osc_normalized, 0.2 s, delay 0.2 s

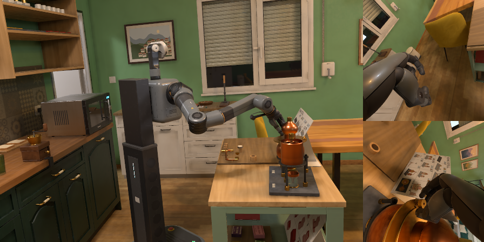R 375 -646 1006, 23 -42 -88, 88 48 0, 27, tips 17 26 123, 26 69 125, 6 68 124, -13 40 67. L 521 352 1057, 0 0 -100, -100 9 0, 17, tips 17 -23 108, 26 -69 109, 6 -44 75, -13 -40 67. Base. Camera -1166 -1653 1464, 63 75 -20, 75 -65 -8

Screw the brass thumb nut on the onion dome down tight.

[0.007, 0.009, 0.007, -0.011, 0.009, -0.317, 0.69, 0.006, 0.053, -0.015, -0.004, -0.017, -0.006, 0.000, -0.020, -0.009, 0.000, 0.000, 0.000, 0.000, 0.000, 0.000, 0.000, 0.000, 0.000, 0.65, 0.000, 0.000, 0.000, 0.000, 0.000, 0.000, 0.000, 0.000, 0.000, 0.000, 0.000, 0.000, 0.000, 0.000, 0.000]
